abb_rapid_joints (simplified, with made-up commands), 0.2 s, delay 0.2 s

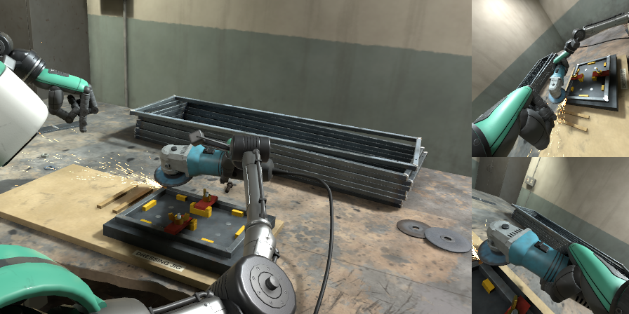R joints 95 14 -54 65 62 -47 11, 776 49 99, 23 39 -89, 79 46 40, 20, tips 21 29 121, 20 70 123, 4 58 122, -12 64 120, -27 69 109. L joints 138 82 -88 111 107 -63 -4, 560 278 205, 19 -14 -97, -79 56 -24, 0, tips 21 -44 80, 18 -45 124, 6 -44 74, -10 -40 66, -23 -38 60. Torso joints 74. Base. Camera 6 -509 500, 77 53 -35, 59 -80 7
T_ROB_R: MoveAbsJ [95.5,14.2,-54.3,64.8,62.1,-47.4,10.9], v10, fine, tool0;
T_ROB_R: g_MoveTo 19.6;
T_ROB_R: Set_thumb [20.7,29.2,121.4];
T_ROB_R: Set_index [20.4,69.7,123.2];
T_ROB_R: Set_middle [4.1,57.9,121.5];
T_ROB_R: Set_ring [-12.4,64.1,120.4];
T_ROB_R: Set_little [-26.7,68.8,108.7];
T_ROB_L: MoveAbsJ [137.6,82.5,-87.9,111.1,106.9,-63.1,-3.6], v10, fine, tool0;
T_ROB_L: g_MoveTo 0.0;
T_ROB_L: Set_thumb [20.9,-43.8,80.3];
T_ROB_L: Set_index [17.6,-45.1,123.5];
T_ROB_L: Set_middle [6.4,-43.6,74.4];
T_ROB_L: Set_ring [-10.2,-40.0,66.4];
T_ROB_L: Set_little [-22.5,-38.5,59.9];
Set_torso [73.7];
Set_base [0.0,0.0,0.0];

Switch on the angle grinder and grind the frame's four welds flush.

T_ROB_R: MoveAbsJ [95.0,15.1,-53.9,66.2,62.2,-47.3,11.0], v30, fine, tool0;
T_ROB_R: g_MoveTo 4.8;
T_ROB_R: Set_thumb [18.4,62.3,107.4];
T_ROB_R: Set_index [20.4,49.6,117.9];
T_ROB_R: Set_middle [4.2,58.5,121.2];
T_ROB_R: Set_ring [-12.4,63.9,120.4];
T_ROB_R: Set_little [-26.4,67.2,108.6];
T_ROB_L: MoveAbsJ [137.6,82.7,-87.9,111.3,106.9,-63.1,-3.6], v10, fine, tool0;
T_ROB_L: Set_thumb [21.0,-44.3,79.9];
T_ROB_L: Set_index [16.9,-46.8,123.9];
T_ROB_L: Set_middle [6.4,-43.7,74.3];
T_ROB_L: Set_ring [-10.3,-39.5,66.8];
T_ROB_L: Set_little [-22.5,-38.5,59.8];
